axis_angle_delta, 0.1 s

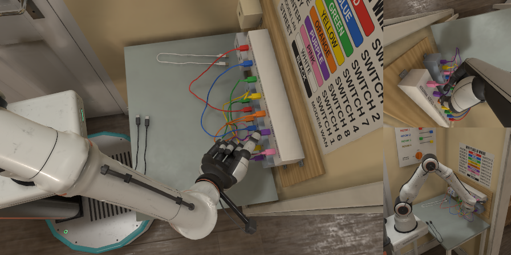R 654 -112 231, 79 62 -1, -5 4 -100, 4, tips 21 48 176, 23 85 178, 8 62 106, -14 57 94, -30 55 84. Camera 451 -270 920, 7 32 -95, 97 -24 -1

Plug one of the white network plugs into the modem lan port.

position: -2.8 -1.1 0.0; rotation: 0.31 -0.92 0.26 0.1; gripper: 0.5; thumb: 0.0 0.1 0.0; index: 0.0 0.0 0.1; middle: 0.0 0.0 0.0; ring: 0.0 0.0 0.0; little: 0.0 0.0 0.0
